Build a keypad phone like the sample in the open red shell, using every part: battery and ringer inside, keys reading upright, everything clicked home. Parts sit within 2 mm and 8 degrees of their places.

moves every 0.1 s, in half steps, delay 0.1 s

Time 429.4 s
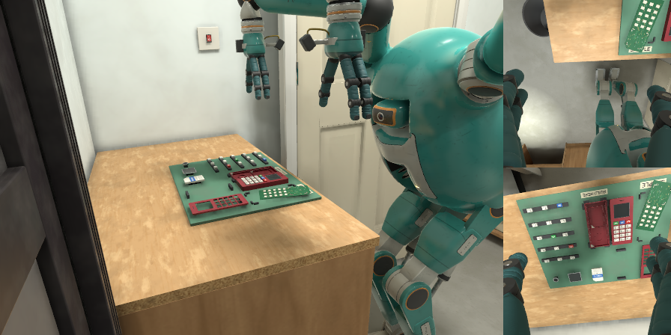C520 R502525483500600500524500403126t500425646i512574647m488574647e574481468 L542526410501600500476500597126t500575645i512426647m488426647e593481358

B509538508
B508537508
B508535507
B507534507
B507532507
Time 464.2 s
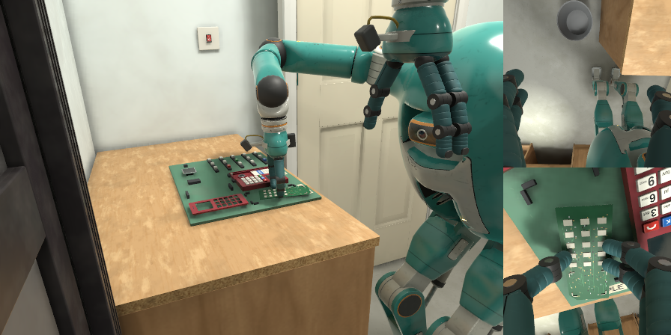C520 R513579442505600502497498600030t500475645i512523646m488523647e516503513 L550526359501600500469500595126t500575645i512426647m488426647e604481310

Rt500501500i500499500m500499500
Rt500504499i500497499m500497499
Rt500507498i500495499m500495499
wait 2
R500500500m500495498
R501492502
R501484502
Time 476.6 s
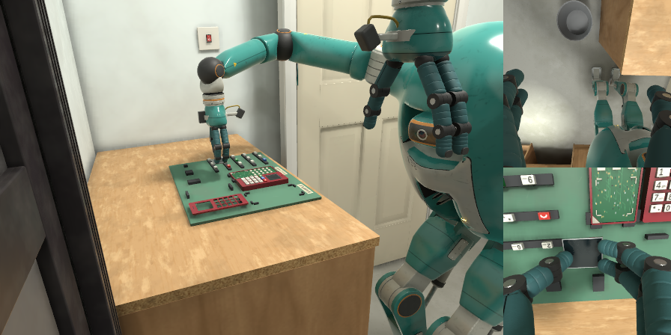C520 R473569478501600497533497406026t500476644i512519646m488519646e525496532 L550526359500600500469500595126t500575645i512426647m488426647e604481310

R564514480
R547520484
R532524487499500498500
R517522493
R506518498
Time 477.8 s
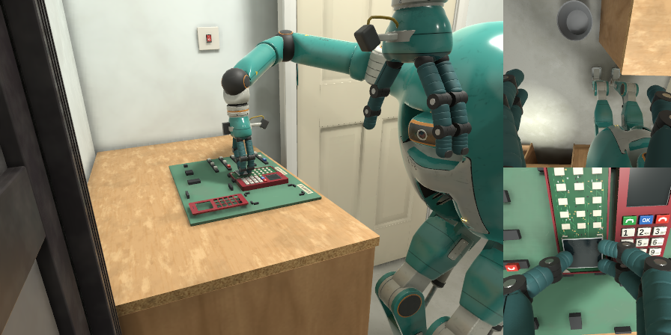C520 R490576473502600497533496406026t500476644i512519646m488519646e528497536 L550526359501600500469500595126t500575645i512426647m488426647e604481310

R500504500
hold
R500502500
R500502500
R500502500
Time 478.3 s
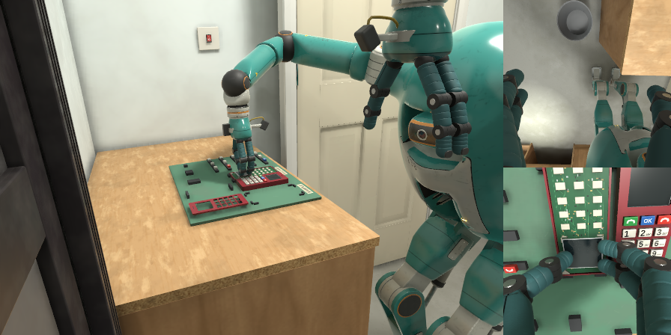C520 R490577473502600497533496406026t500476644i512519646m488519646e528498535 L550526359501600500469500595126t500575645i512426647m488426647e604481310

hold
hold
R500508500
R500514500
R500518500
R500524500
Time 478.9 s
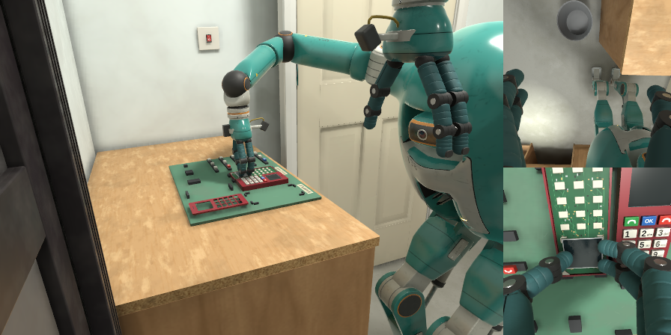C520 R490578473502600497533496406026t500476644i512519646m488519646e527498535 L550526359500600500469500595126t500575645i512426647m488426647e604481310

R500524500
R501526502
hold
R500524503500500497500
R500518503
R500510503
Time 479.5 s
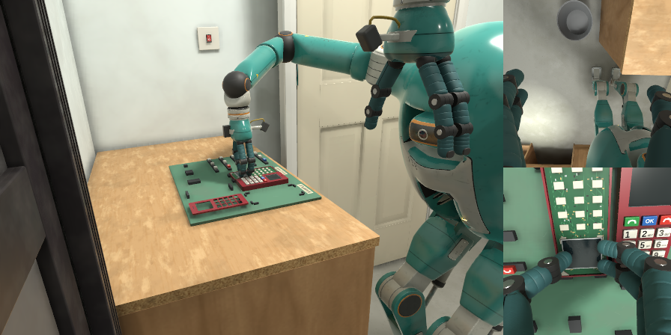C520 R490578473501600497533497406026t500475644i512519645m488518645e527498535 L550526359500600500469500595126t500575645i512426647m488426647e604481310

R500504503
R500498500
R500498500
hold
hold
Rt500503500i500498500m500498500
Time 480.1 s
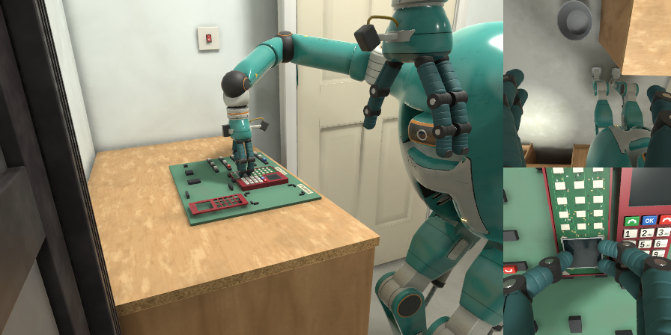C520 R490578473502600497533497406026t500476644i512519646m488519646e527498535 L550526359501600500469500595126t500575645i512426647m488426647e604481310

Rt500501500i500501500m500501500
Rt500498501i500505501m500505501
Rt500497501i500506501m500506501
hold
Rt500497501i500503500m500503500
R500498500
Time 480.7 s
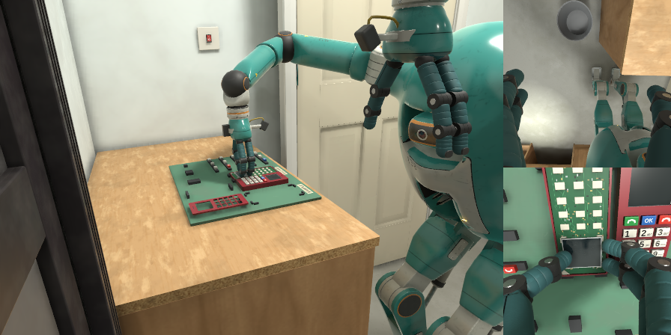C520 R490577473502600497533497406032t500475645i512524647m488524647e527498535 L550526359500600500469500595126t500575645i512426647m488426647e604481310

R500490500
R500484500
R500480500
R500480500t500501500
R500482500
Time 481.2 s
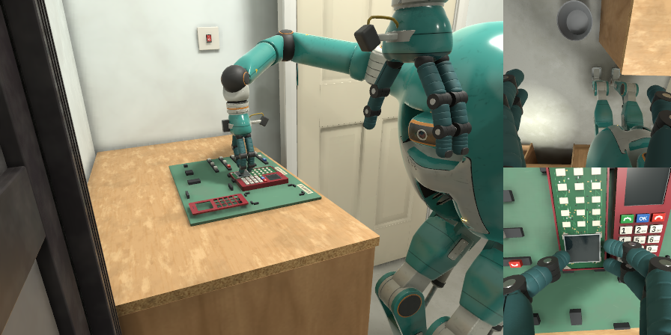C520 R490574473502600497533497406035t500473646i512525647m488525647e528497536 L550526359501600500469500595126t500575645i512426647m488426647e604481310

R500488500
hold
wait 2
Rt500497501i500503501m500503501
Rt500486503i500514503m500514503
Rt500469504i500530504m500531504
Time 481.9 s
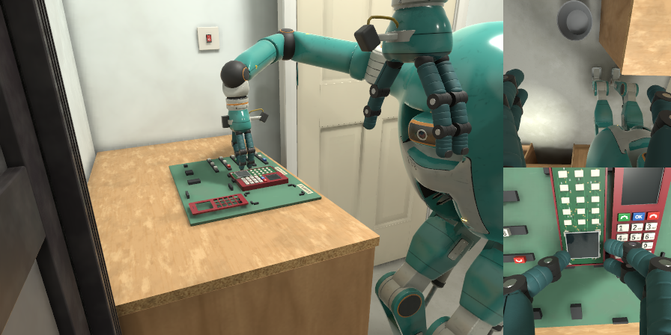C520 R490571473502600497533497406037t500472646i512527647m488527647e528496536 L550526359501600500469500595126t500575645i512426647m488426647e604481310

Rt500462501i500541500m500541500
Rt500467497
Rt500481496i500522495m500521495
Rt500489497i500510497m500510497
hold
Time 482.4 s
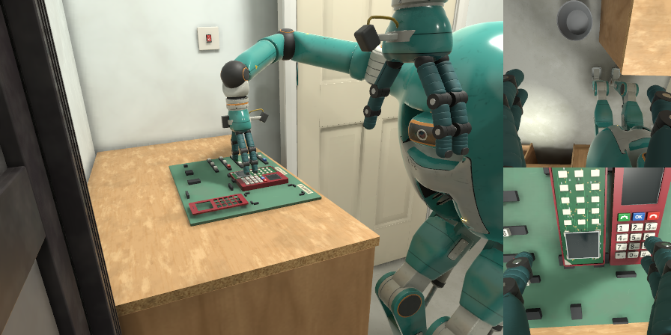C520 R490572473502600497533497406124t500429647i512570648m488570648e528496536 L550526359501600500469500595126t500575645i512426647m488426647e604481310

Rt500497499
R501494504t500509500i500492500m500492500
R501484512t500512500i500488500m500488500
R502476520i500489500m500489500
R503470529t500508499i500490499m500490499
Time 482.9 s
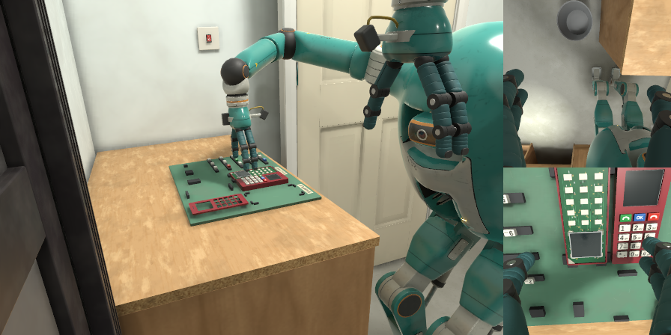C520 R490570474502600497533497406116t500433647i512566647m488566647e529496537 L550526359501600500469500595126t500575645i512426647m488426647e604481310

R503468539501500502500t500506499i500489499m500489499
R503470549t500506500i500489500m500489500e532484532
R504474558t500506500i500488500m500488500
R505478563t500507500i500494500m500494500
R506484564501500502500t500508500i500495500m500495500
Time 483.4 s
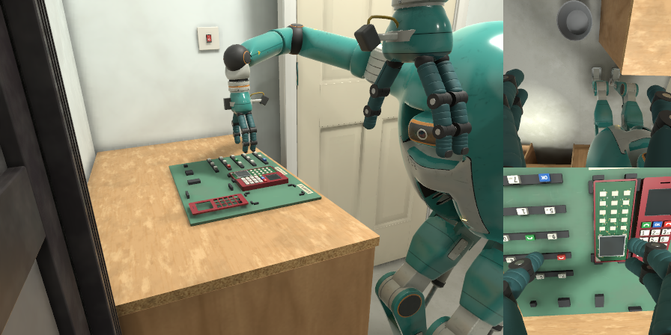C520 R491562486501600497533497406089t500443646i512550647m488550647e537493545 L550526359500600500469500595126t500575645i512426647m488426647e604480310

R505488560t500508500i500497500m500497500
R504492555503502500500t500498500
R504494548503502500500t500501500i500494500m500494500
R505496543t500503500i500499500m500499500
R505498535t500506500
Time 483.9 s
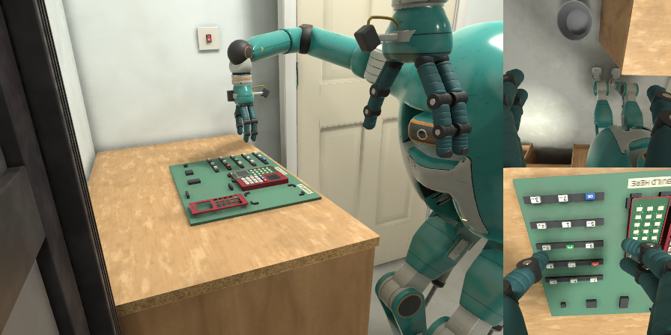C520 R492558503500600499533499405076t500450646i512543646m488543647e547493554 L550526359501600500469500595126t500575645i512426647m488426647e604481310

R502500528t500503500i500499500m500499500
R499500520i500501500m500501500
R499500513t500501500i500499500m500499500
Ri500501500m500501500
R501500502
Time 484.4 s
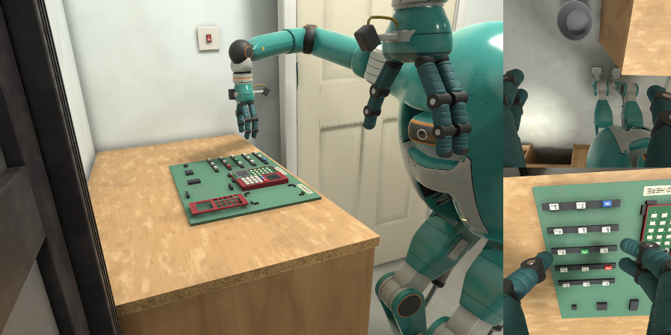C520 R493558509500600499533499405071t500454646i512543647m488543647e551493557 L550526359501600500469500595126t500575645i512426647m488426647e604481310

hold
Ri500501500
R498502501t500505494i500493490m500493490
R497508507t500510489i500489484m500489484
R497512509500502500500t500511485i500489486m500489486
R495512513498504501500t500510488i500490492m500490492
R494514516497506500500t500507493i500490497m500490497
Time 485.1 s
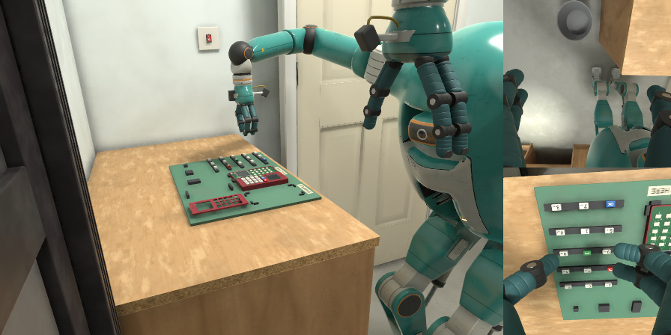C520 R492560511500600499532499405051t500464636i512532633m488532633e551493557 L550526359501600500469500595126t500575645i512426647m488426647e604480310

R494516516497506500500i500489499m500489499
R494518516497506500500t500503500i500488500m500488500
R494522519497506500500t500505500i500495500m500495500
R494524519497506500500t500511500i500495500m500495500
R494524519497506500500t500502500i500500499m500499500
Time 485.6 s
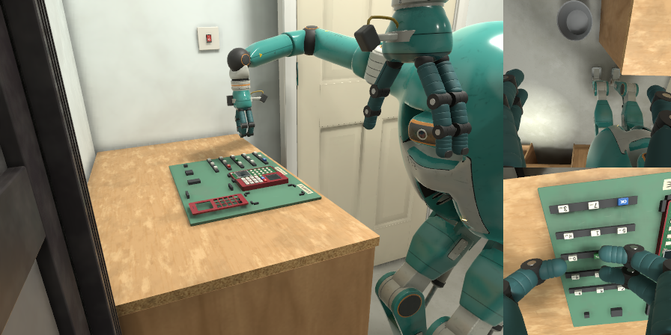C520 R491564515500600496527497404030t500472629i512519631m488519631e552494558 L550526359501600500469500595126t500575645i512426647m488426647e604480310

R494522516497506500500t500502499i500497499m500497499
R495520513497506500500t500503500i500497500m500498500
R496520512t500505500m500498500
R497520509500502500500t500505500
R497518507500502500500t500501500
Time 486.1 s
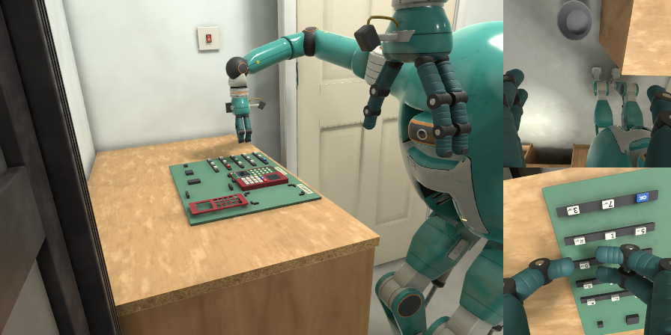C520 R489571520501600494522494403018t500480629i512515630m488515630e552495558 L550526359501600500469500595126t500575645i512426647m488426647e604480310

R499516506t500502499i500498499m500498499
R498514504t500500501i500499500m500499500
R498512504t500502499i500498499m500498499
R500510503t500501500i500501500m500500501
R500508500t500502500
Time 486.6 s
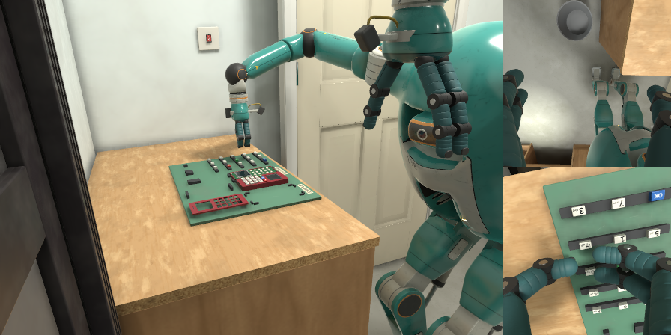C520 R488575521501600494521494402014t500482629i512513630m488514630e551496558 L550526359501600500469500595126t500575645i512426647m488426647e604480310

R500506500
Ri500501501m500501500
hold
hold
R500510500
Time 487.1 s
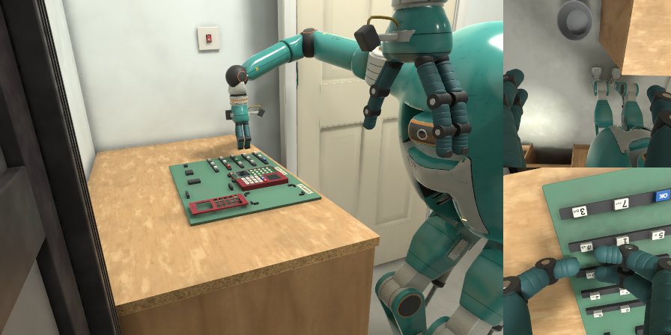C520 R488576521501600494521494402013t500484629i512515631m488514631e551496558 L550526359501600500469500595126t500575645i512426647m488426647e604480310

R500520500
R500522500
R500518500498500501500
R500514500
R500508500
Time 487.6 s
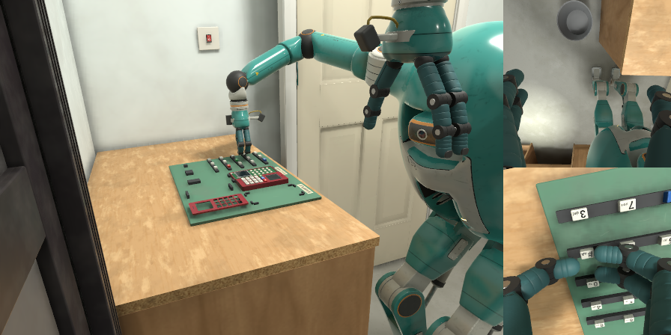C520 R488581521501600493521493402013t500484629i512515631m488515631e550497558 L550526359501600500469500595126t500575645i512426647m488426647e604480310

hold
hold
Rt500504500i500495500m500496500
Rt500505500m500495500
Ri500495500m500495500
Rt500499500i500499499m500495499
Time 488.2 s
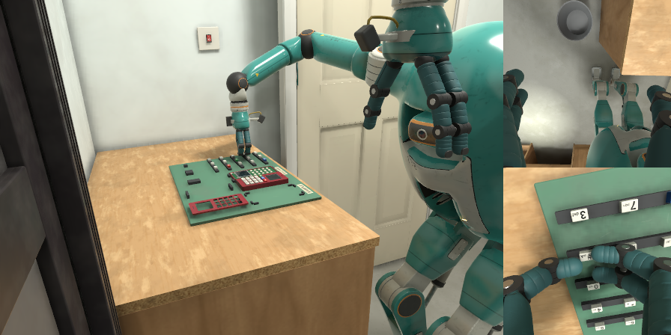C520 R488582521500600493521493402007t500487630i512512631m488511631e550497558 L550526359501600500469500595126t500575645i512426647m488426647e604480310

Ri500499499m500495500
Rm500495500
Rt500501499i500498499m500500499
Rt500504499i500496499m500500499
Rt500504498i500496498
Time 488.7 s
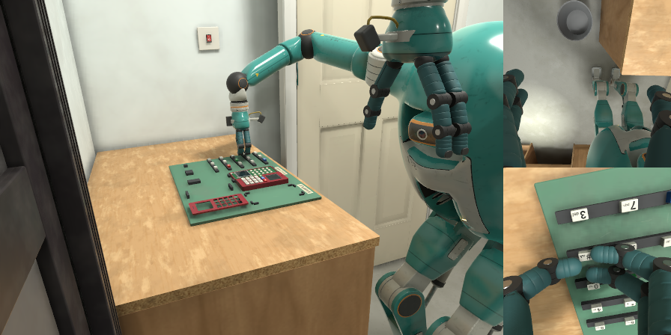C520 R488582521500600493521493402005t500486629i512511631m488506630e550497558 L550526359501600500469500595126t500575645i512426647m488426647e604481310

R500494500m500499499
R500486500
R500480500
R500480500
R500488500
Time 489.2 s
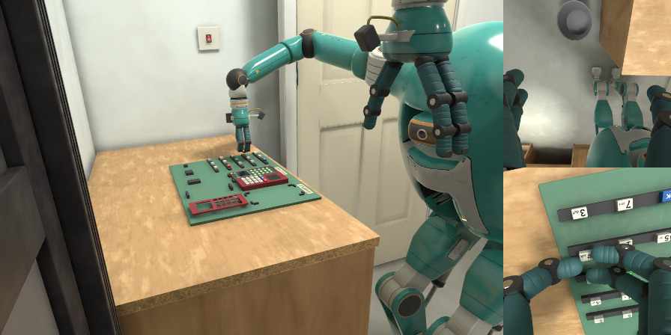C520 R488578521500600493521493402005t500487629i512512631m488506629e551497558 L550526359501600500469500595126t500575645i512426647m488426647e604480310

hold
hold
R507494483
R516488464
R525486446
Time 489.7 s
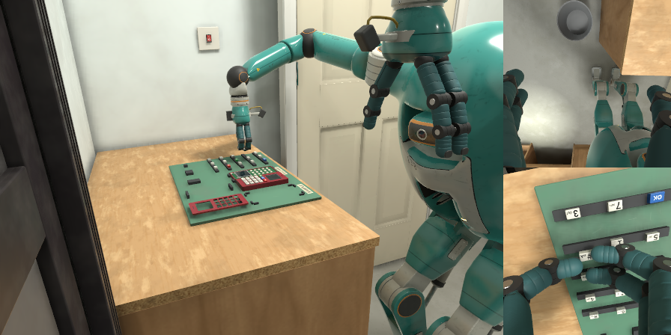C520 R489577520501600493521493402005t500487629i512512631m488506629e551496558 L550526359501600500469500595126t500575645i512426647m488426647e604481310

R534488430
R538492418
R540498411500498500500e473496479
R540502414e472490478
R536504422
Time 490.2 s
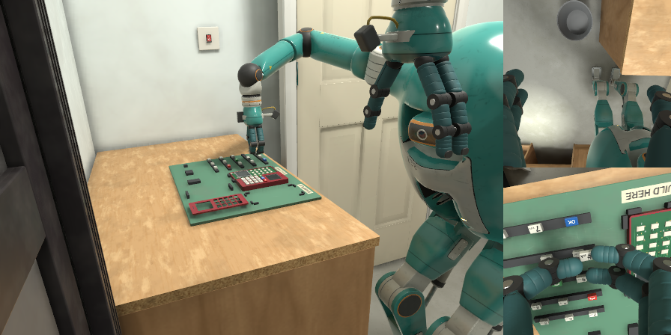C520 R500575497500600494522494403005t500487629i512512631m488506629e548495556 L550526359501600500469500595126t500575645i512426647m488426647e604481310

R530510438
R521516456
R513518476
R506518488
R502516496
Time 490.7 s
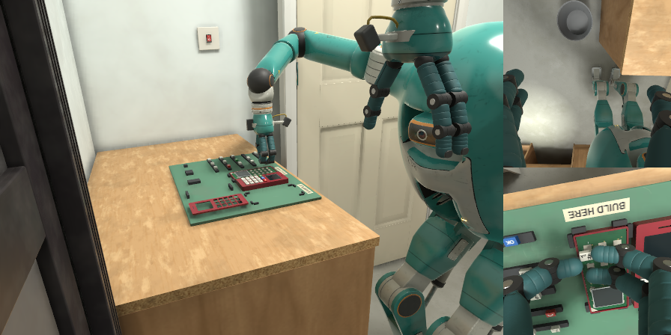C520 R506578485500600494522494403005t500487629i512512631m488506629e541495550 L550526359501600500469500595126t500575645i512426647m488426647e604481310

R500512500
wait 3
Rt500502499i500497498
Rt500500499i500499500
Rt500498500i500502500m500502500
Rt500497500i500503500m500503500
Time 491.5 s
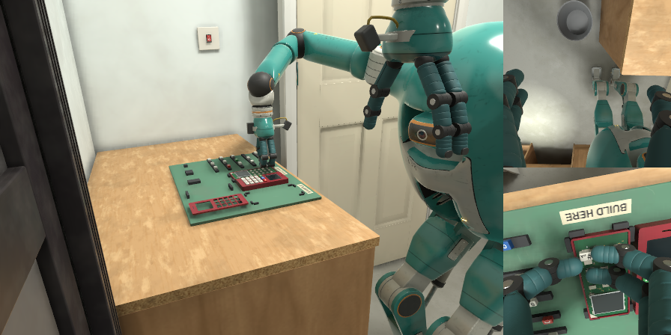C520 R506580484501600493522493403005t500487629i512512631m488506629e540496549 L550526359501600500469500595126t500575645i512426647m488426647e604481310

Rt500497500i500504500m500505500
Rt500499500i500502500m500506501
Rm500506501
Ri500500499m500504501
R500498500
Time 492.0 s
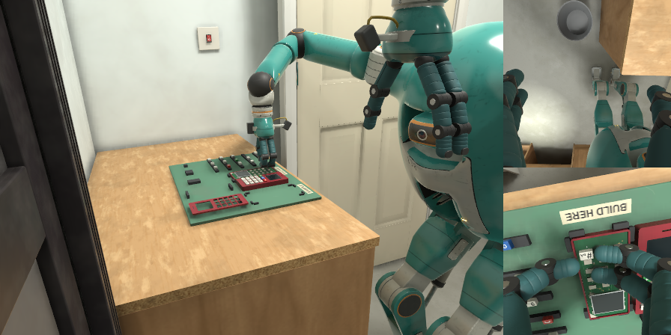C520 R506580484501600493522493403012t500484629i512515631m488512630e540496549 L550526359501600500469500595126t500575645i512426647m488426647e604481310

R500492500
R505484494503500500500
R513482481508500501500
R514486478511500502500
R505494487
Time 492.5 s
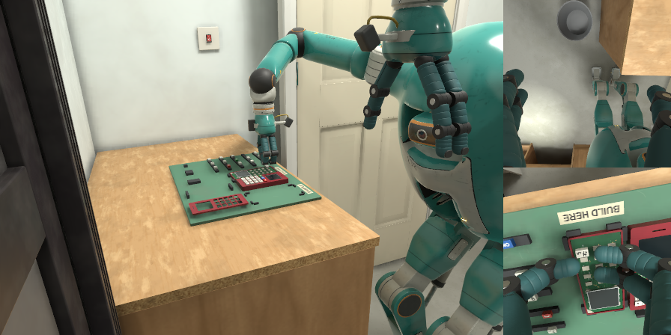C520 R507577483500600496522496402013t500484629i512515631m488514630e539495548 L550526359501600500469500595126t500575645i512426647m488426647e604481310

hold
hold
R501500502
R500504500
R502514499
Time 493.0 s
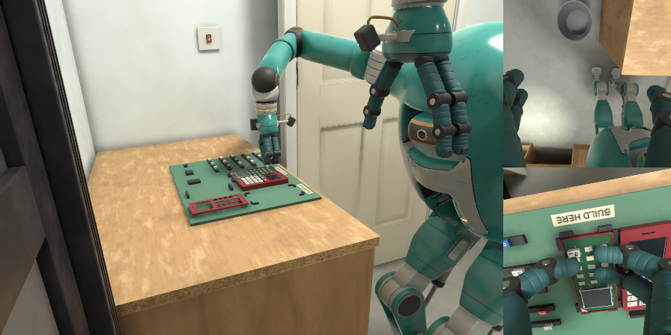C520 R508576481500600499522499402013t500484629i512515631m488514630e538495547 L550526359501600500469500595126t500575645i512426647m488426647e604481310

R502518499
R500516500
R498514501
R498514501
R500514500
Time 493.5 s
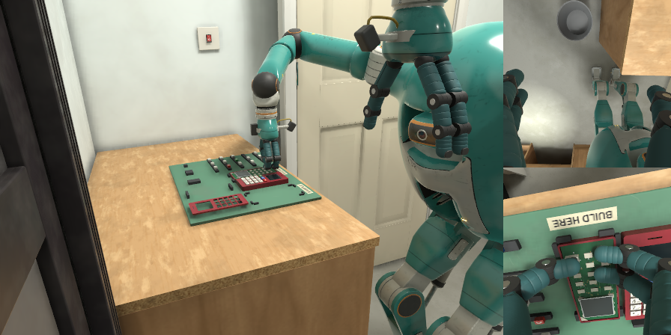C520 R508580481500600499522499402012t500485629i512515631m488514630e536496546 L550526359501600500469500595126t500575645i512426647m488426647e604481310

R501518502t500499502
R501520502t500498504
hold
Rt500497506
Rt500496507
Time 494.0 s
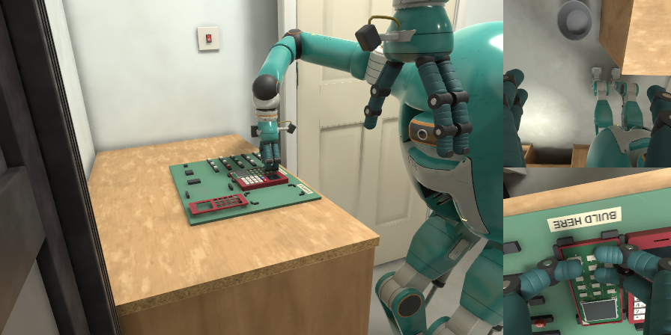C520 R508581482499600499522500402010t500487625i512515631m488514630e536497546 L550526359500600500469500595126t500575645i512426647m488426647e604481310

Rt500495508
R500506500
R500484500t500494509
R486468512t500494508
R458464531496502498500t500497503
R440472547493504497500t500502497
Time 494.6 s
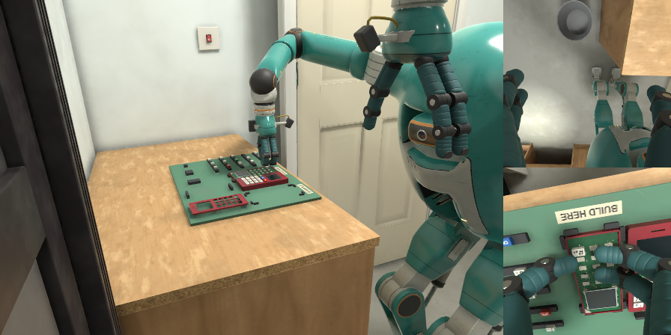C520 R505577483500600499522499402016t500481634i512515631m488514630e538496547 L550526359501600500469500595126t500575645i512426647m488426647e604481310

R431486555494504499500t500503495
R435498553494504499500
R444506546
R456508535498502501500e498496497
R470510523498502501500e494500495
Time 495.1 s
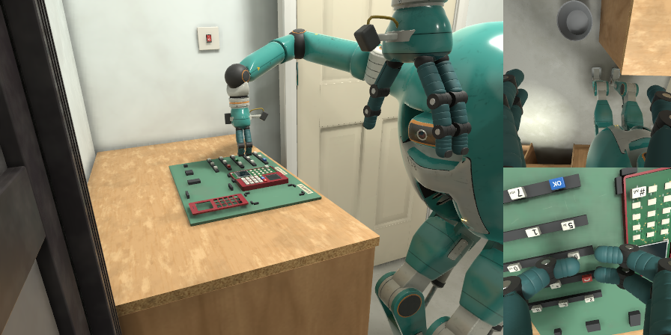C520 R489575497501600494518494402013t500484630i512515631m488514630e541496550 L550526359500600500469500595126t500575645i512426647m488426647e604481310

R482508513e496504498
R493506507e500500500
hold
hold
hold
R502512499500498500500
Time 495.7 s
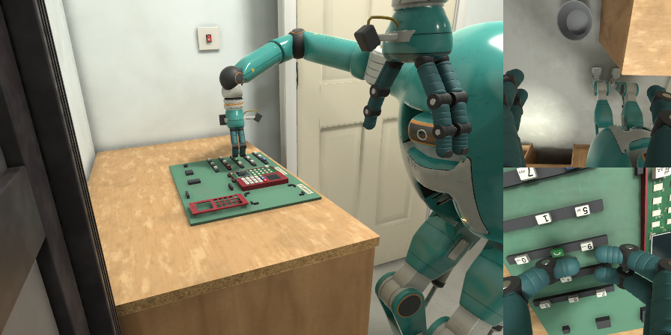C520 R485576499501600493518493402013t500484630i512515631m488514630e540496549 L550526359501600500469500595126t500575645i512426647m488426647e604481310

R502524499500496500500
R499526498500496500500
R499518498500496500500
R500512500
hold
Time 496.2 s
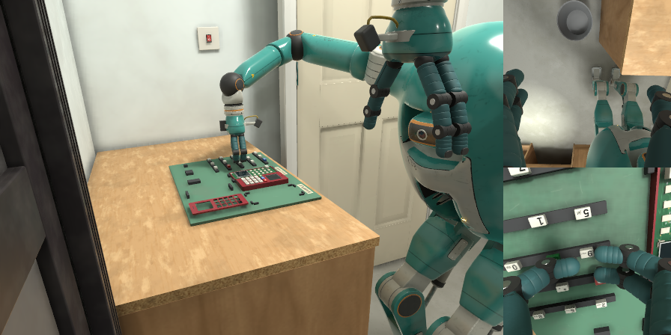C520 R485581499501600493521493402013t500484630i512515631m488514630e539498549 L550526359501600500469500595126t500575645i512426647m488426647e604481310

R500504500
R500502500
hold
hold
Rt500504500i500495500m500496500
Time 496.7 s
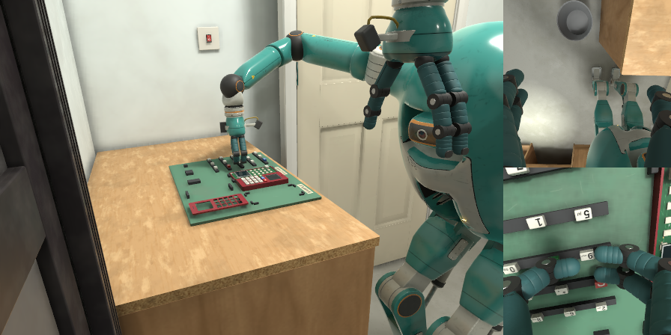C520 R485581499501600493521493402013t500485629i512515631m488514630e538498549 L550526359500600500469500595126t500575645i512426647m488426647e604481310

hold
Rt500504500i500495500m500496500
Rt500499500i500499500m500496501
Rm500496501
Ri500500499m500495500
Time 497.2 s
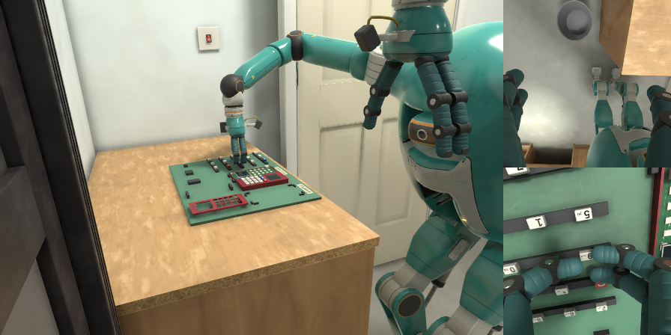C520 R485582499501600493521493402006t500487630i512512631m488509631e539498549 L550526359501600500469500595126t500575645i512426647m488426647e604481310

Rt500501499i500498499m500500499
Rt500503499i500497499m500499499
Rt500504499i500496499m500499499
Rm500499499
R500496500
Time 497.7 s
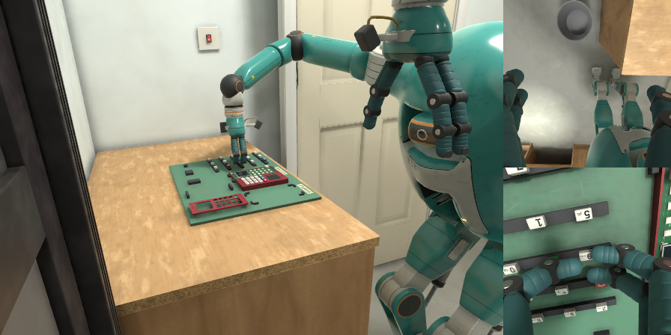C520 R485582499501600493521493402005t500487629i512512631m488506630e539498549 L550526359501600500469500595126t500575645i512426647m488426647e604481310

R500490500
R500484500i500494497m500499500
R500480500
R500484500
R500492500
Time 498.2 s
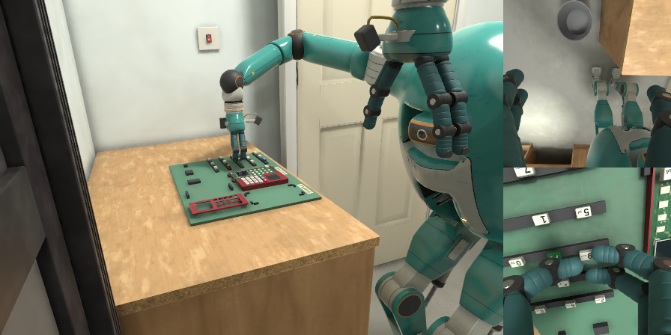C520 R485578499501600493521493402004t500487630i512512632m488505629e539497549 L550526359501600500469500595126t500575645i512426647m488426647e604481310

hold
hold
R512496489
R524490476
R538490464500498500500
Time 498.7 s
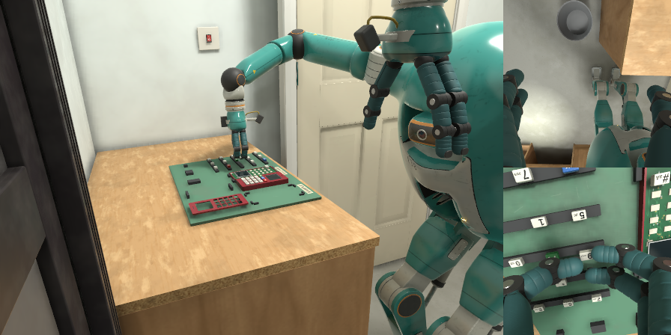C520 R487577498501600493521493402004t500487630i512512632m488505629e540497549 L550526359501600500469500595126t500575645i512426647m488426647e604481310

R548494457
R551498455500496500500
R550502456
R538508464
R528510473499498498500
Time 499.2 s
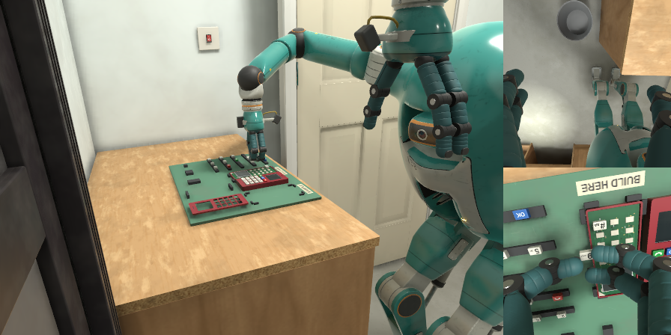C520 R500576486501600493523493403004t500487630i512512632m488505629e540496549 L550526359501600500469500595126t500575645i512426647m488426647e604481310

R515514487
R507516495
R502514499
R500510500
hold
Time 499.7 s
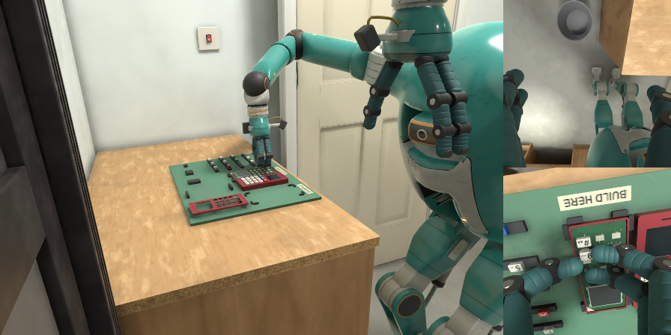C520 R503580483501600493524493403004t500487630i512512632m488505629e538497548 L550526359501600500469500595126t500575645i512426647m488426647e604481310

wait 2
Rt500502499i500497498
Rt500499500i500499500
Rt500498500i500502500m500502500
Rt500497500i500503500m500503500
Rt500497500i500504500m500508501
Ri500502500
